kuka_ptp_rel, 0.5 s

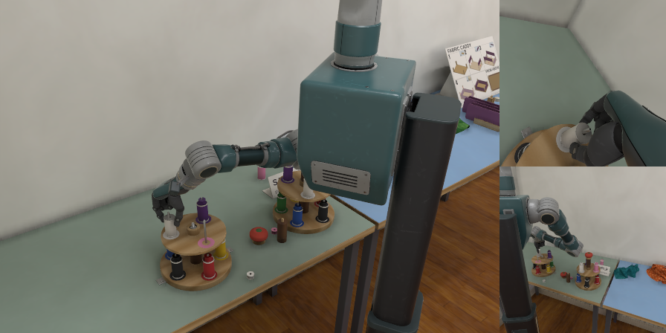R joints 29 25 -56 110 7 -84 58, 493 -13 165, 0 0 -100, 100 0 0, 15, tips 15 26 124, 15 67 125, 7 45 62, -10 43 56, -22 42 51. Torso joints 869. Base. Camera -110 793 885, 36 -79 -50, -91 -41 -1

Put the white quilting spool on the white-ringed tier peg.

PTP_REL {A1 0.11, A2 -0.05, A3 0.06, A4 -0.04, A5 0.09, A6 -0.06, A7 -0.07}
GRIP(22.9)
SET_thumb({thumb_x -0.1, thumb_y -6.3, thumb_z 0.1})
SET_index({index_x -0.1, index_y 9.3, index_z 0.4})
SET_middle({middle_x 0.0, middle_y -1.0, middle_z 4.1})
SET_ring({ring_x 0.3, ring_y -0.5, ring_z 2.1})
SET_little({little_x -0.4, little_y -2.0, little_z 3.1})
